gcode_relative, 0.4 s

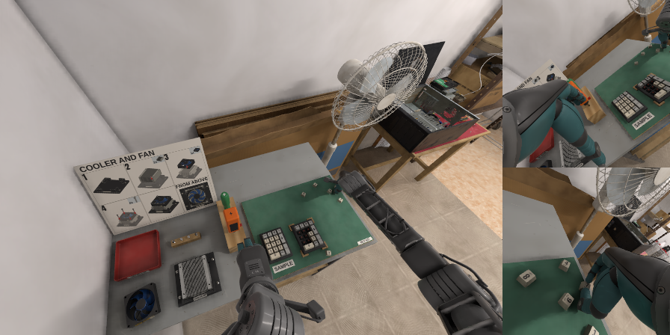R 593 -502 11, 1 -1 -100, 74 -67 1, 4, tips 18 33 107, 18 59 109, 7 43 74, -10 40 66. L 314 -53 248, 0 0 -100, -100 0 0, 96, tips 15 12 123, 21 -106 124, 4 -106 125, -13 -107 122. Base. Camera 231 -17 799, 57 -14 -81, -23 -97 0

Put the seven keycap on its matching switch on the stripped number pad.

T1 G91 G1 X0.0 Y-0.1 Z5.1 A0.0 B0.0 C0.0 S0.0
T1 M100 (thumb) 0.7 2.5 -2.3
T1 M100 (index) 0.6 -2.3 -2.3
T1 M100 (middle) 0.0 0.0 -3.1
T1 M100 (ring) 0.0 0.0 -2.6
